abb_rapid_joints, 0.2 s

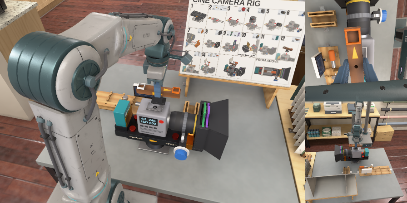R joints -4 0 -15 112 0 67 77, 434 -76 291, 2 -1 -100, -100 -2 -2, 28. Torso joints 580. Base. Camera -112 -196 795, 68 18 -71, 23 -97 -2
MoveAbsJ [-3.6,0.0,-15.0,111.9,-0.2,66.8,77.5], vmax, fine, tool0;
g_MoveTo 27.8;
Set_torso [579.9];
Set_base [0.0,0.0,0.0];

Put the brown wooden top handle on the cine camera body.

MoveAbsJ [-4.2,-1.2,-14.2,113.8,-0.2,67.2,80.2], vmax, fine, tool0;
g_MoveTo 0.1;
